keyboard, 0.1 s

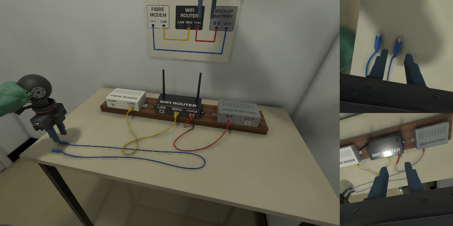R 129 60 687, 0 100 0, 98 0 -22, 32. L -432 455 476, -1 100 0, 8 0 100, 32. Camera 503, 0 59 81, 100 0 0

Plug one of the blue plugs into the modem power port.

L> a1 f11 w1 l1
